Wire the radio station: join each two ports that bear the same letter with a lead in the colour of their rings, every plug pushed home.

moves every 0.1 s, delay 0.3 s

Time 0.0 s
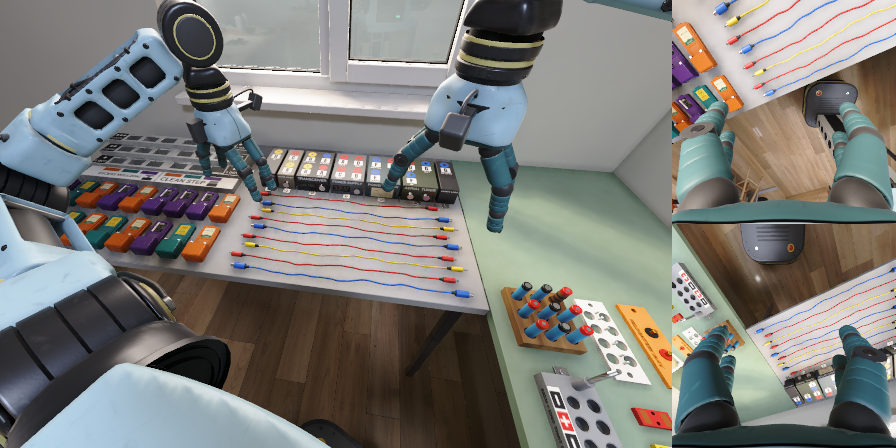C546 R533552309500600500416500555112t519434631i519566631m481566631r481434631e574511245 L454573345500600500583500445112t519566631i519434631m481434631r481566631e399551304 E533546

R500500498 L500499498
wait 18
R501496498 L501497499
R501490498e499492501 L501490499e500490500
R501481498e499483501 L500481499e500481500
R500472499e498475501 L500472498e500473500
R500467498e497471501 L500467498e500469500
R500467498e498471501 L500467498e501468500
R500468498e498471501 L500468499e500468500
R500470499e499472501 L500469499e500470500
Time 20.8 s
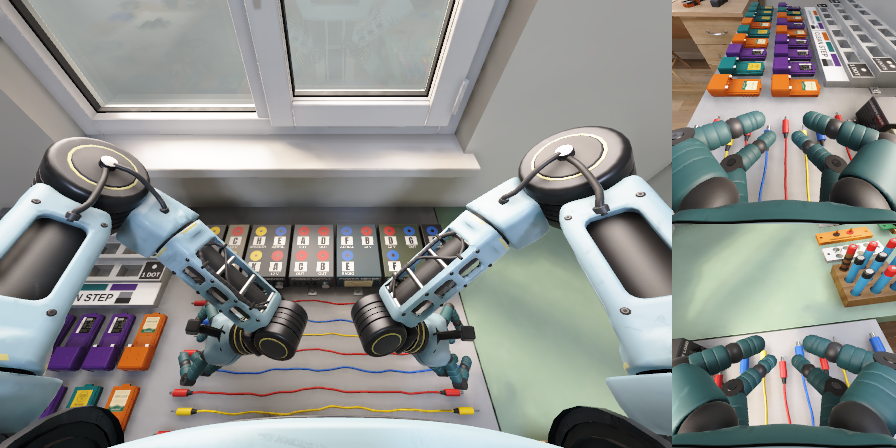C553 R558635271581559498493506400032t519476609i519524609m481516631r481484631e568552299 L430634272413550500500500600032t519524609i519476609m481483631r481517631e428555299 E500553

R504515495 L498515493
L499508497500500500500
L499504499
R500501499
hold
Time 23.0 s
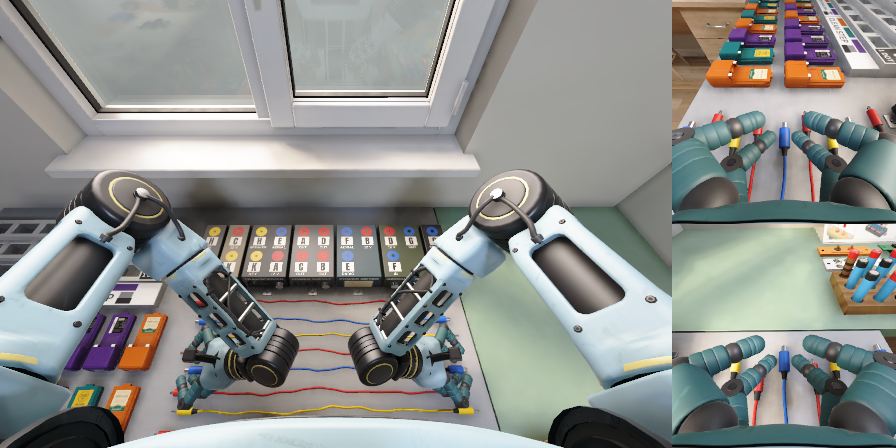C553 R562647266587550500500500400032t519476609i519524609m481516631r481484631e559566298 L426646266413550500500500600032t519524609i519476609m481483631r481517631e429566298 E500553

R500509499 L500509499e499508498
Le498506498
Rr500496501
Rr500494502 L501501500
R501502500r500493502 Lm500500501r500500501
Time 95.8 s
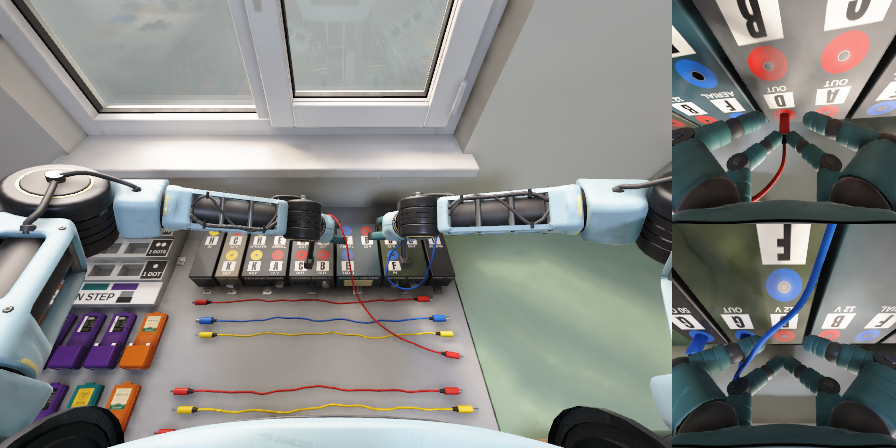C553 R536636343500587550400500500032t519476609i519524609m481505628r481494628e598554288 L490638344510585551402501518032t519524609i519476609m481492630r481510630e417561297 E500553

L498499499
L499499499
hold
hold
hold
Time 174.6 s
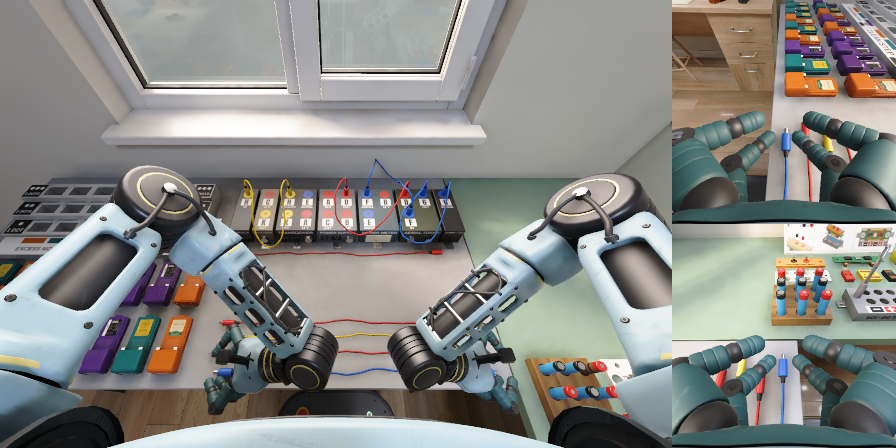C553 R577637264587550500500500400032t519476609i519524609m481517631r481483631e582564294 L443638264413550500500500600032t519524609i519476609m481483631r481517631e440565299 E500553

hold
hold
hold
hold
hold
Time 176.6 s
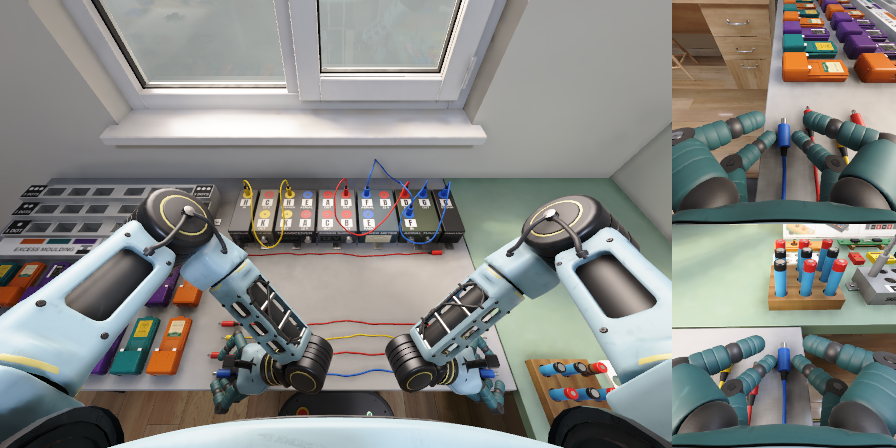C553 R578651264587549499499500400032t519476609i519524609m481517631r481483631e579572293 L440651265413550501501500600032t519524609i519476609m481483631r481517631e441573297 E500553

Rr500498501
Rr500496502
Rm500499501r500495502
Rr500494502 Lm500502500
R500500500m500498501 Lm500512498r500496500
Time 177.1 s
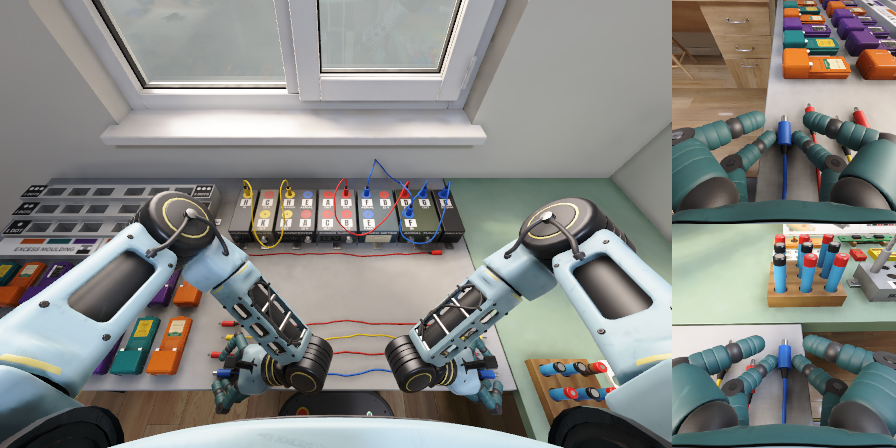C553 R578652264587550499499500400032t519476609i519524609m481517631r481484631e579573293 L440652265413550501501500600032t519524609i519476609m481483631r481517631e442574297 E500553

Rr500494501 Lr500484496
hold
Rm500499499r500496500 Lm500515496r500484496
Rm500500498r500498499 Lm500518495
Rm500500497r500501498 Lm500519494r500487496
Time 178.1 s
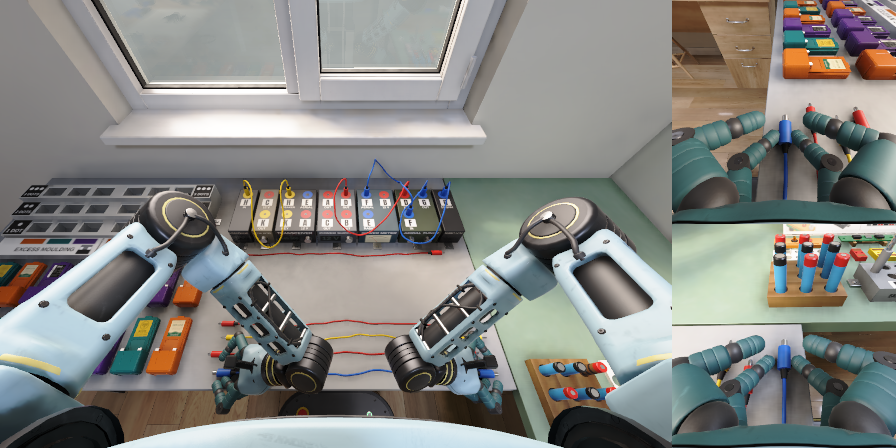C553 R578652264587550499499500400032t519476609i519524609m481516629r481482630e579573293 L441652265413550501501500600032t519524609i519476609m481488633r481515633e441574297 E500553

Rm500500501r500503501
Rr500500501
Rm500499500r500497498
Rm500491499r500498498
Rm500487497r500512495
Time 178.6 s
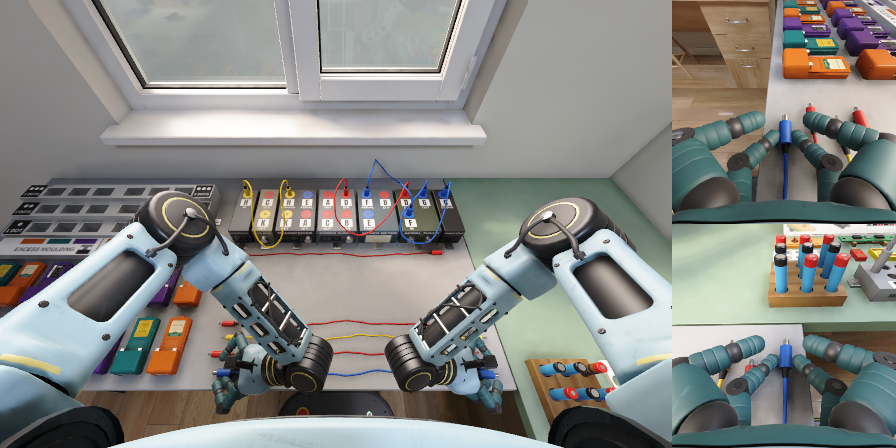C553 R578652264587550499499500400032t519476609i519524609m481517632r481486633e579573293 L441652265413550501501500600032t519524609i519476609m481488633r481515633e442574297 E500553

Rm500481494r500521492
Rm500480492r500520493
Rm500478491r500520492
Rr500520492
hold
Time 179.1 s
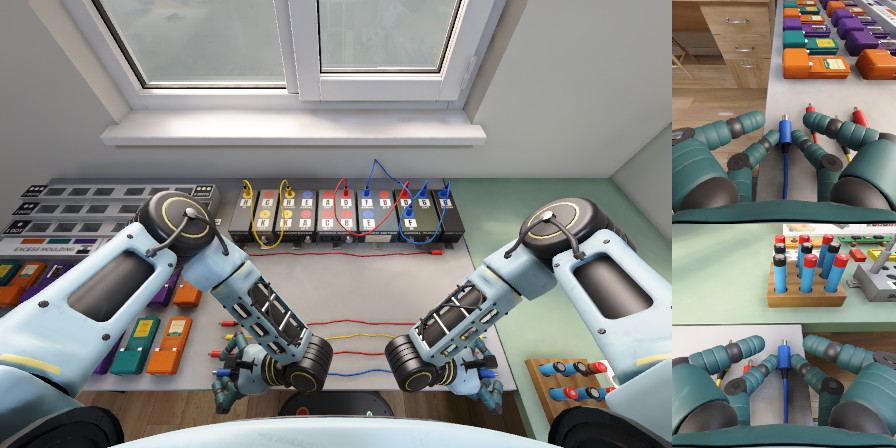C553 R578652264587550499499500400032t519476609i519524609m481514632r481487631e579573293 L441652265413550501501500600032t519524609i519476609m481488633r481515633e441574297 E500553

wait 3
R498495502 L501495503
R495489506501500501500 L505488508
R488478516502501504500 L510475519502497497500
R483469524503503509500 L515464529505494494500
R480465532507507517500 L517459538511489489500
R480466535510511525500 L517459542516485485500
R481470536513514531500 L515463544519481482500
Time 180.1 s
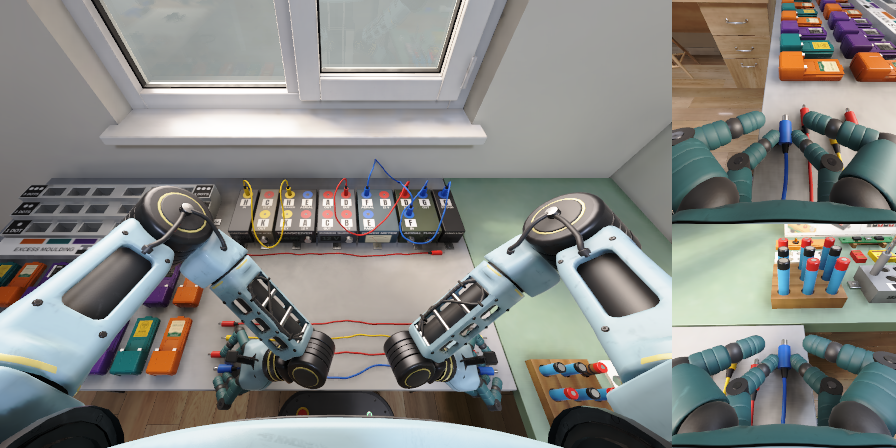C553 R577649266586551499499500400032t519476609i519524609m481514632r481487632e580571293 L442649267414551500500500600032t519524609i519476609m481488633r481515633e441571297 E500553

R482474535514516533500 L514466543521480480500
R481476536514518533500e558475458 L514469544522478479500e461461493
R480478538514520532500e552486458 L514470546523478478500e462465489
R479479541513521529500 L514472549523477478500e466470488
R479480543513521526500 L515473550524477477500
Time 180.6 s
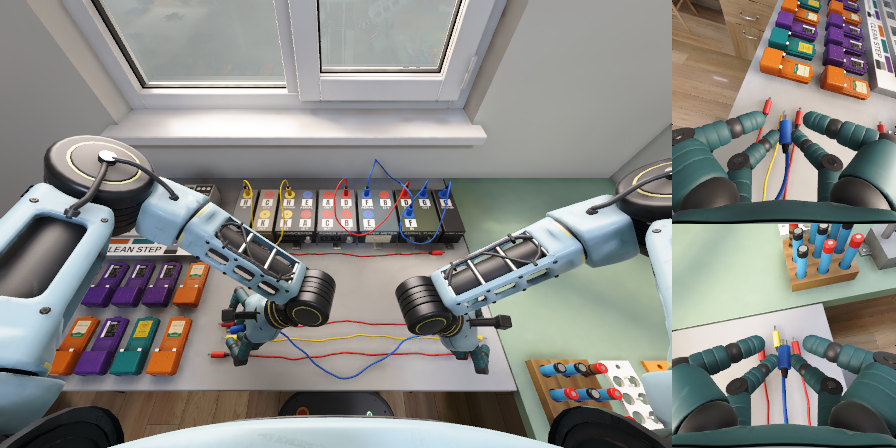C553 R569637279565576496482510402032t519476609i519524609m481513632r481487632e596552288 L449634283426568495478482596032t519524609i519476609m481488633r481515633e428553299 E500553

R476481544511522522500 L515475552524477477500
R475482544510522518500 L515477553524477476500
R474483544509522515500 L516479553524476476500
R473484544509521512500 L516480555524476476500
R472485545509521510500 L517482555524476477500
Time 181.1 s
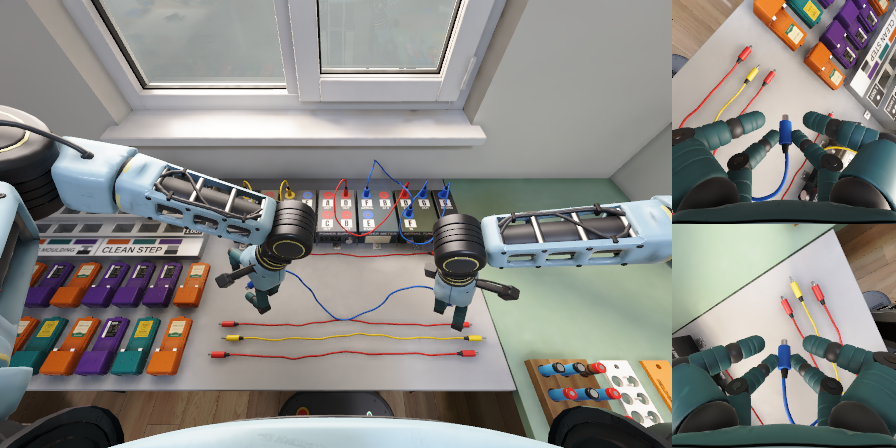C553 R559630296529596498451513414032t519476609i519524609m481513632r481487632e610548275 L456624303452588501442467575032t519524609i519476609m481488633r481515633e414542295 E500553

R471486545509521509500 L518483556524477477500e488499493
R471487545510521508500 L519486557525477476500e493502496
R471489546512521509500 L519488558525477476500e498504499
R470491547514521510500 L520491561524477477500
R469494550517522512500e482501515 L521494564522479478500
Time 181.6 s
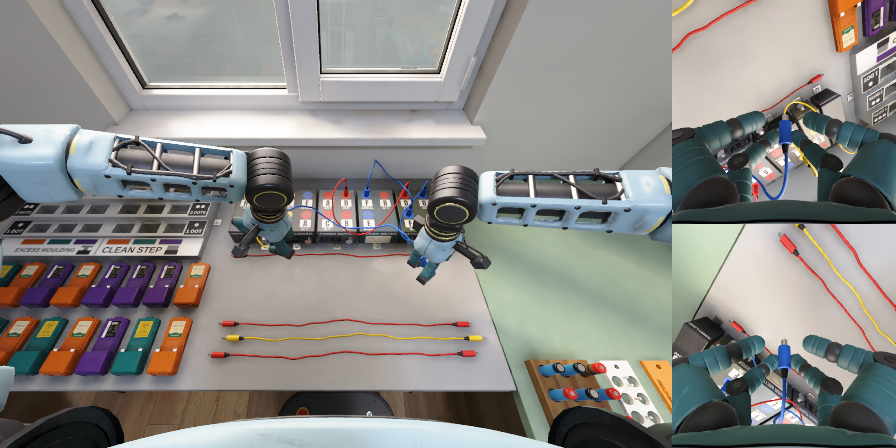C553 R549624314513599504426512434032t519476609i519524609m481513632r481487632e607547279 L463617325478596519412472540032t519524609i519476609m481489633r481515633e406540290 E500553

R467497552521522515500e484504513 L521501568517484483500
R467502553525522517500e483509513 L521508569512489489500
R467510554525519517500e483516513 L519523566507495494500
R468520552523515516500 L517536560
R474530544517510512500 L513548546
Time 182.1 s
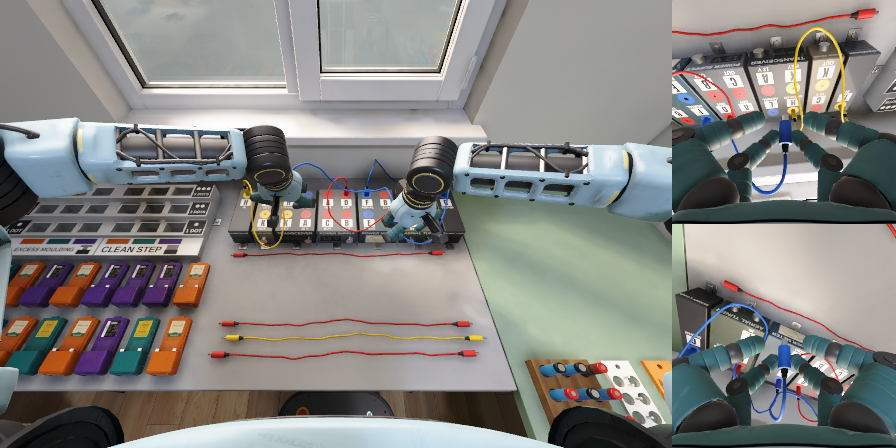C553 R537620334502598521408510462032t519476609i519524609m481513632r481487632e600547286 L472612351497590544400494505032t519524609i519476609m481489633r481515633e408543292 E500553

R480537532 L509552532
R488533518 L505544516
R494525507 L503532506
R497515501 L502519500
R499509498 L501511498
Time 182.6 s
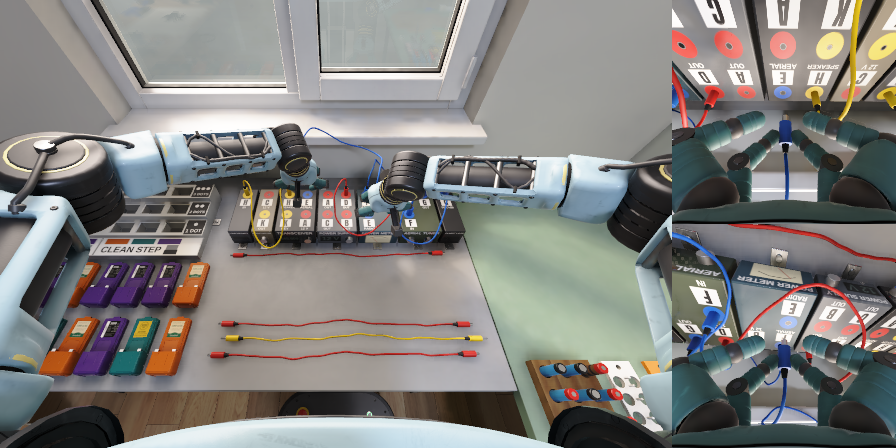C553 R525628355491588546402499483032t519476609i519524609m481513632r481487632e591554290 L478625374500587549400499500032t519524609i519476609m481489633r481515633e424553298 E500553

hold
R500503498 L500503498
hold
R500501499
hold
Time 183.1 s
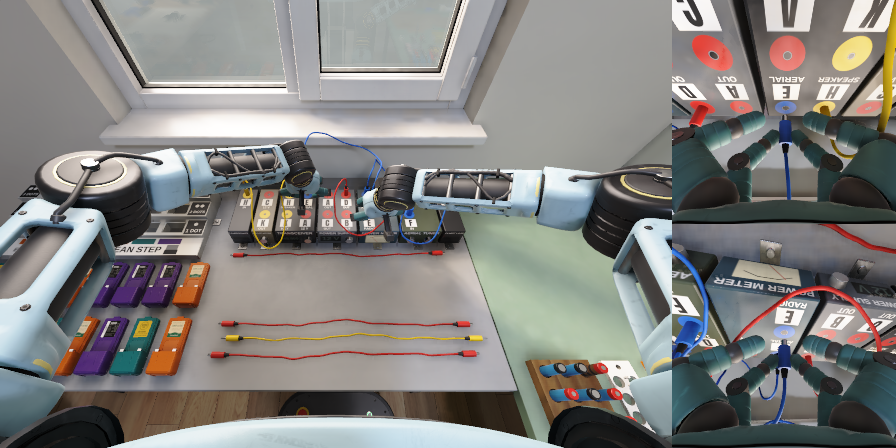C553 R523634357491587548401499483032t519476609i519524609m481513632r481487632e589558292 L479634376500587549400499501032t519524609i519476609m481489633r481515633e428559298 E500553

hold
L500500499
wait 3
R499502498502500500500 L499502498501500500500
R499505498 L499505498502500500500
R499507498502500499500 L499507498
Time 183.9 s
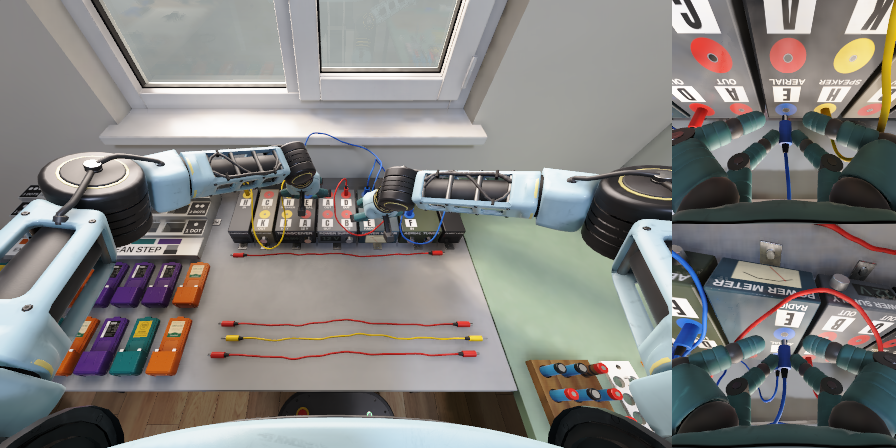C553 R524635357491587548401499483032t519476609i519524609m481513632r481487632e589559292 L479635376500587549400499501032t519524609i519476609m481489633r481515633e428559298 E500553

R500507498 L499508498
R500506497 L499506497501500500500
R500504497501500500500 L499504497
R499502498 L498502498
R498502499 L498502500
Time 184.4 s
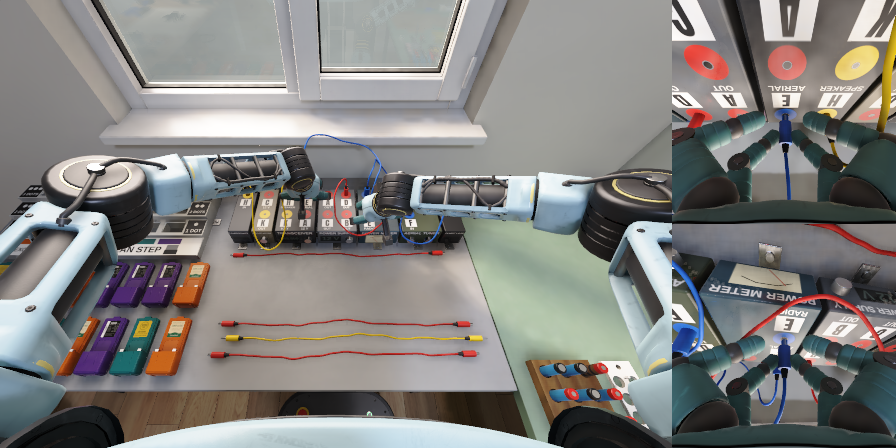C553 R523637357491586550401500483032t519476609i519524609m481513632r481487632e588560292 L479637376500586551400499501032t519524609i519476609m481489633r481515633e428560298 E500553

R499502501 L499502502
R500501502 L500501502
R501501501 L502501501
R502501500 L502501499
R501501499 L501501498e504498501
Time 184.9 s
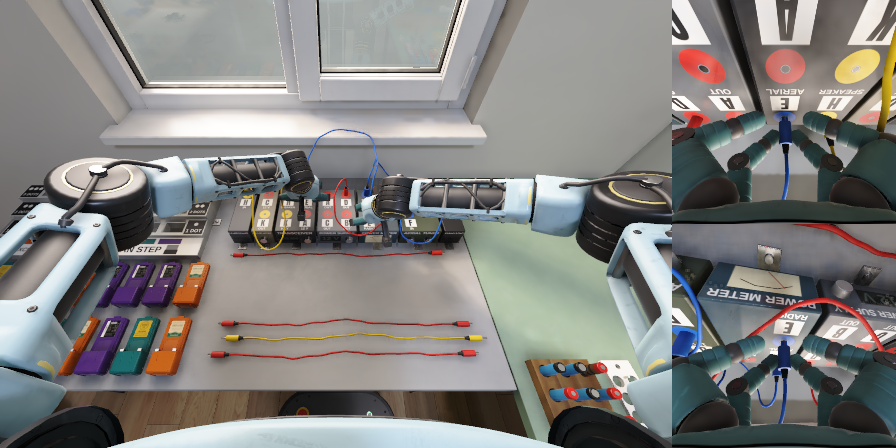C553 R523638357491586551401500483032t519476609i519524609m481513632r481487632e588561292 L478638376500586551400499501032t519524609i519476609m481489633r481515633e428561298 E500553

R500501498 L499501498
hold
L499500499
hold
hold
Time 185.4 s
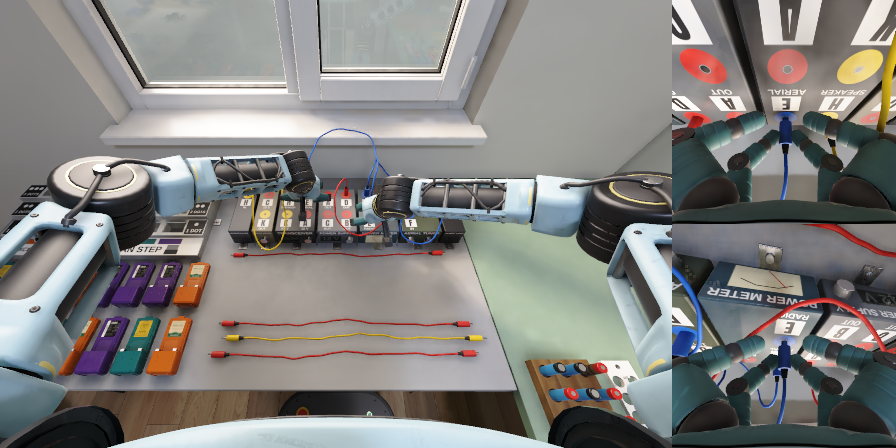C553 R524638357491586551401500483032t519476609i519524609m481513632r481487632e588561292 L479638376500586551400499501032t519524609i519476609m481489633r481515633e429561298 E500553

R500505499 L499504499
R500508499 L499507499500500499500
R500509499500500499500 L500508498
L500506499
R500502500e497498502 L499502499
R500499500e498495502 L499499500
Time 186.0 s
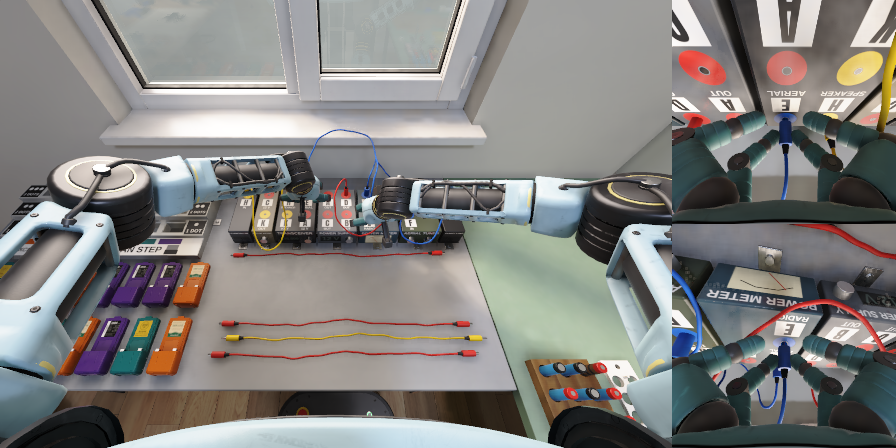C553 R523639357491586551401500483032t519476609i519524609m481513632r481487632e588561292 L479639376500586551400499501032t519524609i519476609m481489632r481515633e429561299 E500553

R500498500 L499498500
hold
hold
hold
L500499499m500512495r500489496
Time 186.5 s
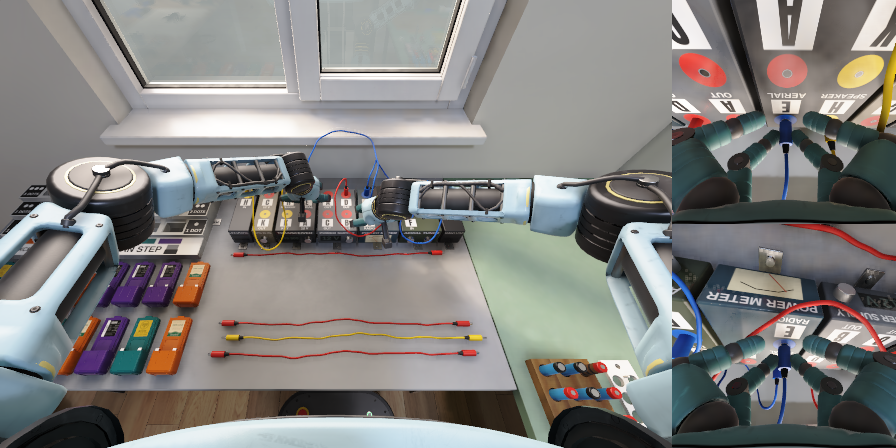C553 R523639357492586551401501483032t519476609i519524609m481513632r481487632e588560292 L479639376500586552400500500032t519524609i519476609m481489632r481516633e428561299 E500553

Lm500488500r500506500
Lm500487499r500508500
Lm500488498r500510500
Lm500492499r500505499
Lm500500499r500499499
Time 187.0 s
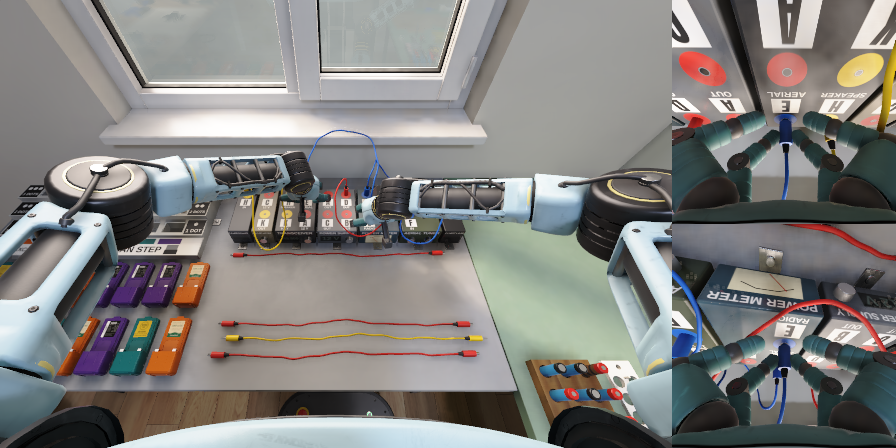C553 R523639356492586551402501483032t519476609i519524609m481513632r481487632e588560292 L479639376500586551400500500032t519524609i519476609m481488632r481516633e428561298 E500553

Lm500503500r500496498
Lr500496499
hold
hold
Rm500503500r500495500
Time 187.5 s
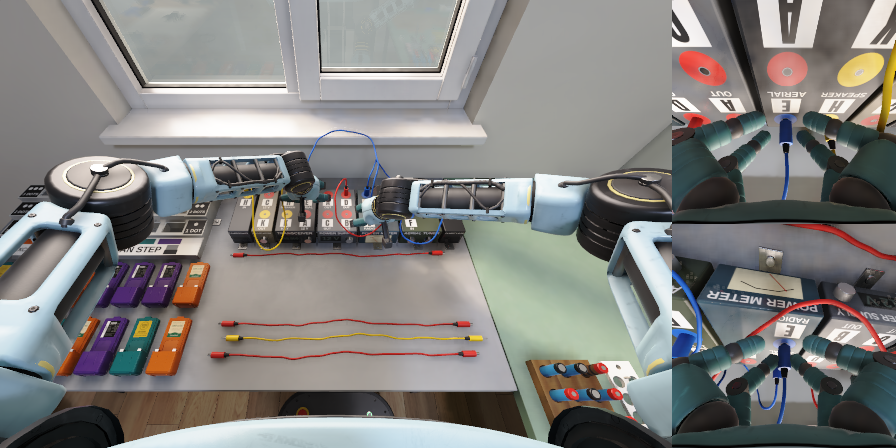C553 R523639356492586551401501483032t519476609i519524609m481513632r481487632e588560292 L479639376500586551400500501032t519524609i519476609m481478631r481522632e428561298 E500553

Rm500504500r500492500
Rm500505500r500490500
Rr500493500
Rm500500499r500500499
Rr500504499
Rr500505499
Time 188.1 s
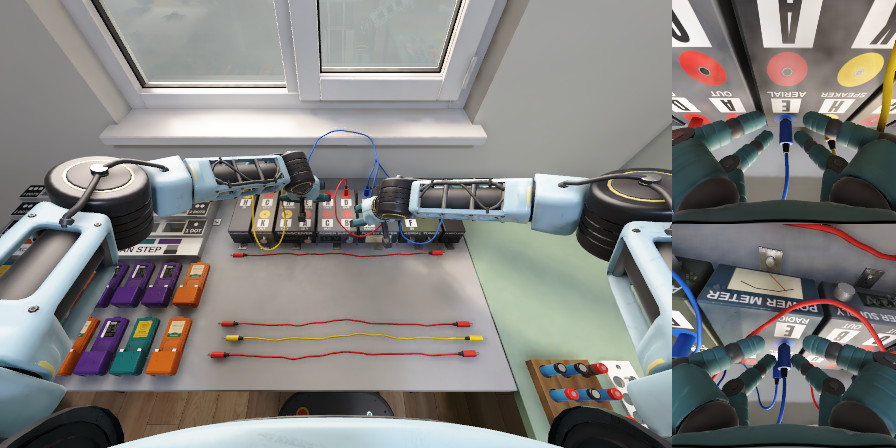C553 R523639356492586551401501483032t519476609i519524609m481517632r481481632e588560292 L479639376500586551400500501032t519524609i519476609m481480631r481520631e428561298 E500553

hold
hold
R499496499501500501500 L499496499
R499493499502500501500 L498493499500500499500
R500491500503500502500 L497491500
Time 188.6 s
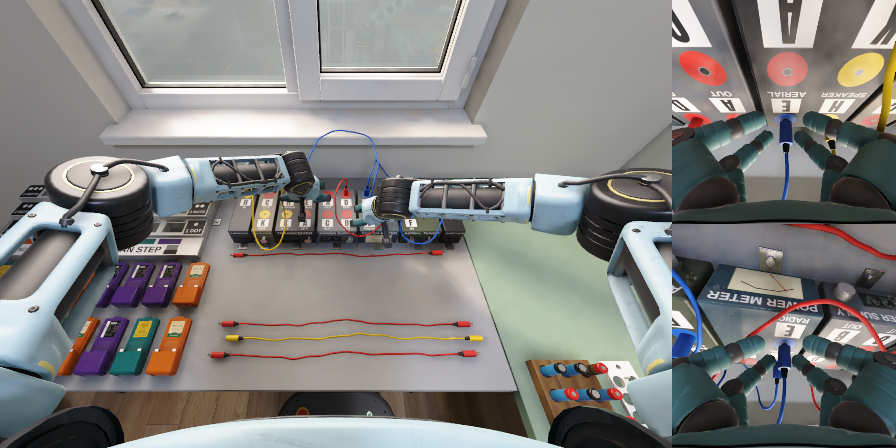C553 R523639356492586551401501483032t519476609i519524609m481517632r481483631e588560292 L479639376500586551400500501032t519524609i519476609m481480631r481520631e428561298 E500553

R500490499503500502500 L497490500
L498493500501500499500
R500495499 L499495499
hold
hold
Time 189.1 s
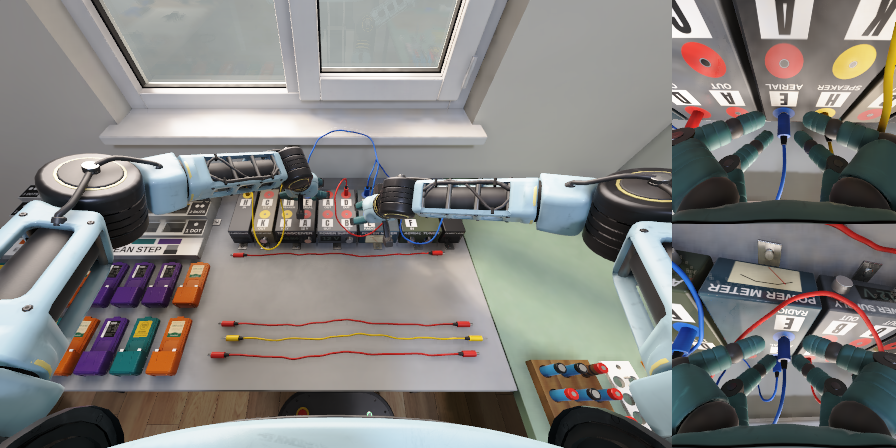C553 R523636357490584553401499483032t519476609i519524609m481517632r481483631e589559291 L478636376501586551400501501032t519524609i519476609m481480631r481520631e427559298 E500553

hold
hold
hold
hold
R501500499
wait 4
Lm500517497r500483496
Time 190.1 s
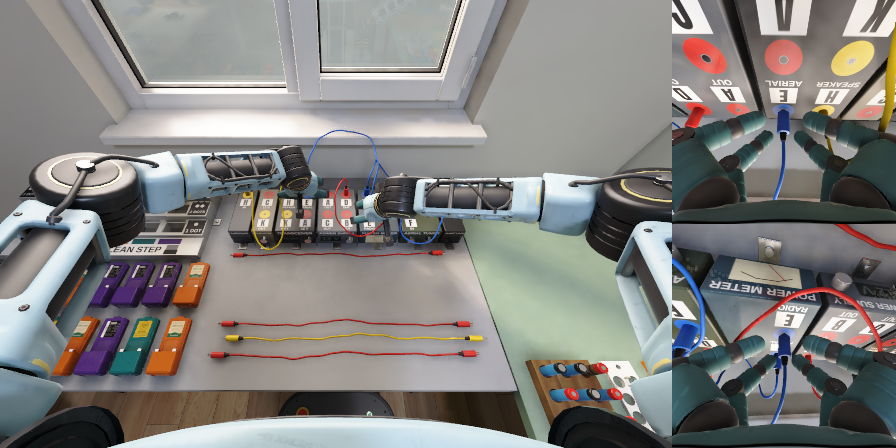C553 R524636357490584553401499483032t519476609i519524609m481517632r481483631e590559291 L478635376502586552400501501032t519524609i519476609m481480631r481520631e426559298 E500553

hold
hold
Lm500511497r500491497
Lm500515494r500486495
Lm500515494r500481493
Lr500480491
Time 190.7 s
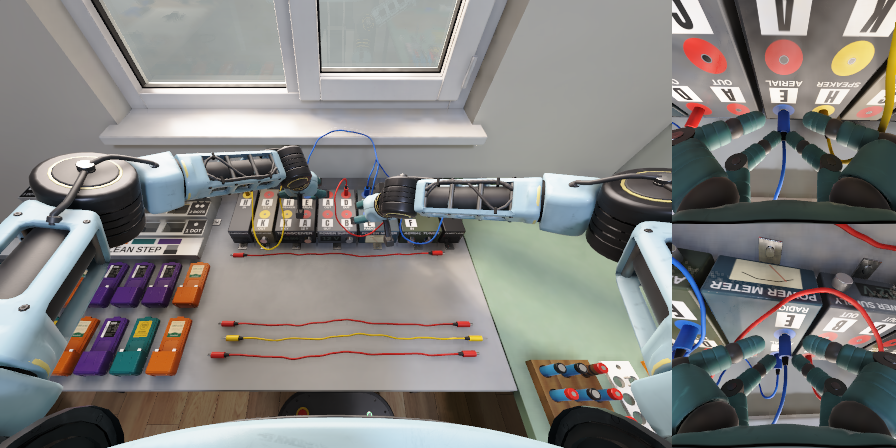C553 R524636357490584553401499483032t519476609i519524609m481517632r481483631e590559291 L478635376502586552400501501032t519524609i519476609m481490630r481510630e426559298 E500553

Lr500479489
Lr500477487
hold
hold
Rm500486496r500514496
hold
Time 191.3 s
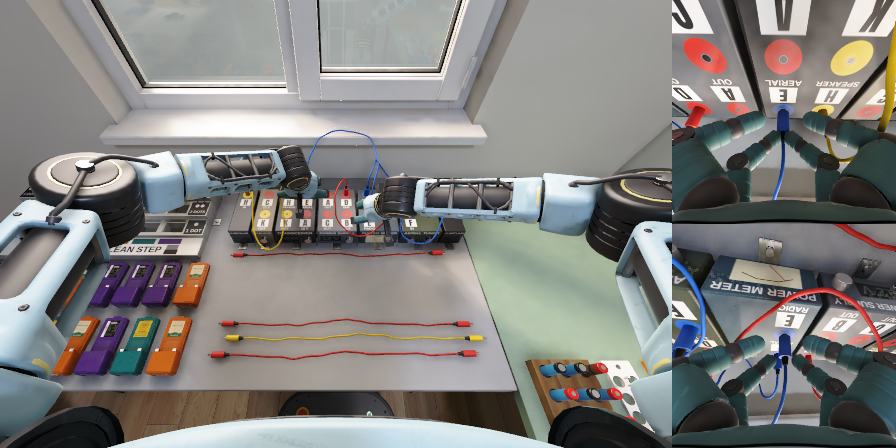C553 R524636357490584553401499483032t519476609i519524609m481517632r481483631e590559291 L478635376502585552400501501032t519524609i519476609m481490631r481508630e426559298 E500553

Rr500512497
Rm500486495r500511497
Rm500481492r500515495
Rm500480490
Rm500478488
Rm500477487
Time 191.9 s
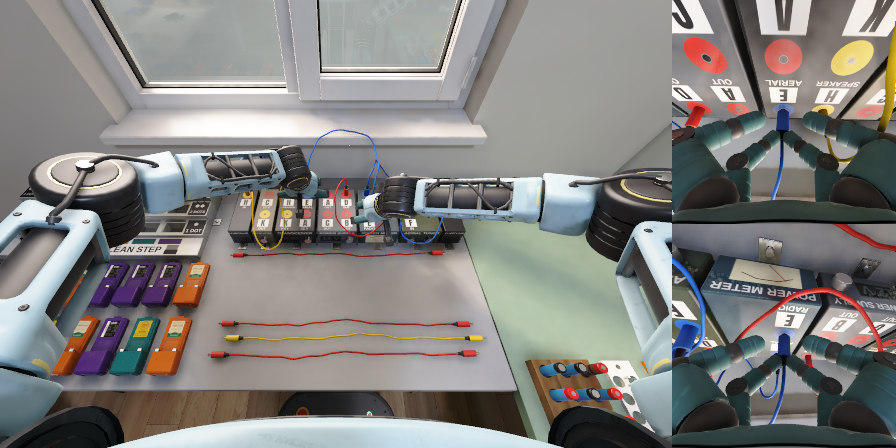C553 R524636357490584553402499483032t519476609i519524609m481509630r481490630e590559291 L478635376502585552400501501032t519524609i519476609m481489631r481507630e426559298 E500553

hold
hold
R500504500498500499500 L499504500499500501500
R499507501496500499500 L499507500498500502500
R499512500 L499512499
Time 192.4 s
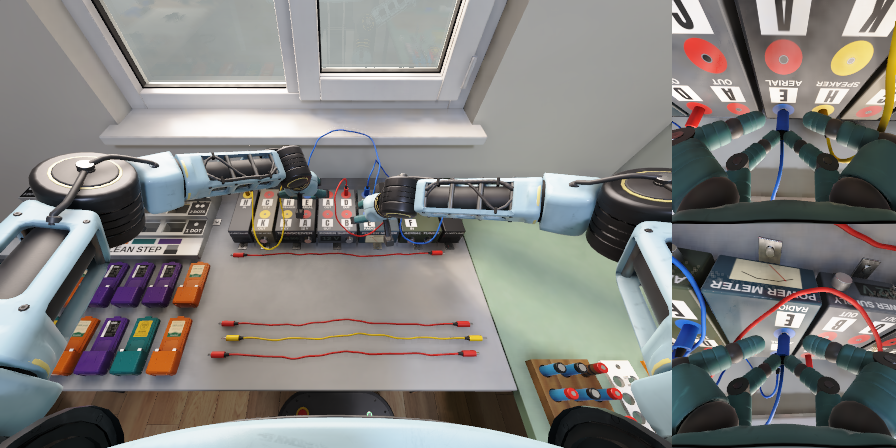C553 R524635357490584553401499483032t519476609i519524609m481507630r481489632e590559291 L478635376502585552400501501032t519524609i519476609m481489632r481507630e426559298 E500553

R499517500496500500500 L499517499498500502500
R500519500 L499519499r500496498
R501519501m500495497 L500518500r500494496
R501518502m500493496 L500518502r500491494
R501517503m500491495 L499517503r500486492
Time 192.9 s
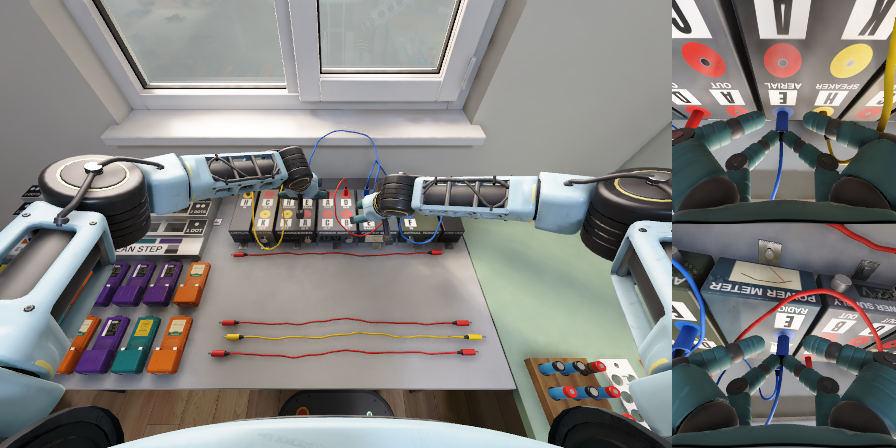C553 R523637358490585552401499483032t519476609i519524609m481506629r481488632e588560293 L478637377500586552400500501032t519524609i519476609m481488632r481506630e427560300 E500553

Rm500486494 Lr500481490
R500515502m500482493 L498514502r500481491
R500508501m500483494 L498507501
R501501501 L498500500
R501500501 L498499500
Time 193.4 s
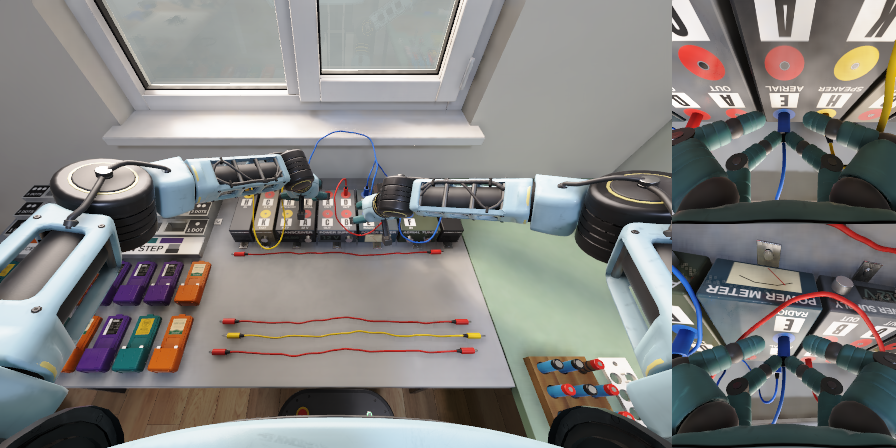C553 R523638360490585552401499483032t519476609i519524609m481508628r481490630e588561295 L478638379500585553400500501032t519524609i519476609m481491630r481508628e429562301 E500553

hold
R501501500m500494498 Lr500494499
Rm500490495 Lr500490498
Rm500486493 Lr500485496
Rm500481489 Lr500482493
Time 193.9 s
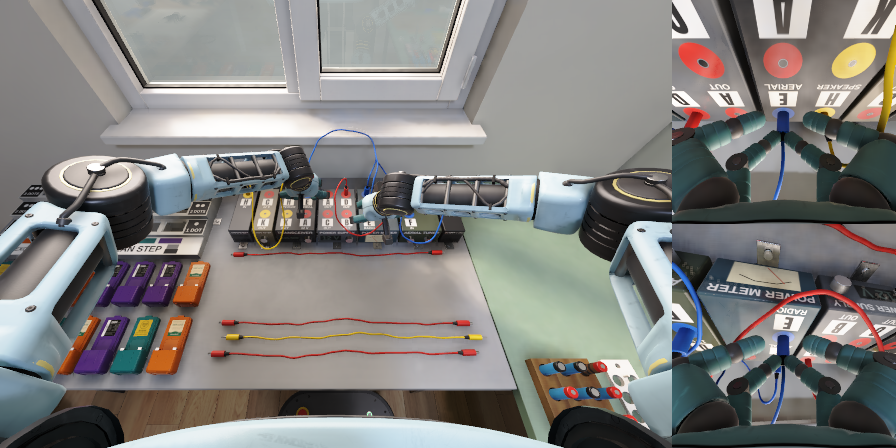C553 R523637358490586551402499483032t519476609i519524609m481508630r481490631e588560293 L478637377500586551400499501032t519524609i519476609m481490631r481507629e428560299 E500553

Rm500477487 Lm500491499r500499497
Lm500489498r500507497
Lm500490497r500511498
Lm500490497r500510497
Lm500499500r500507501
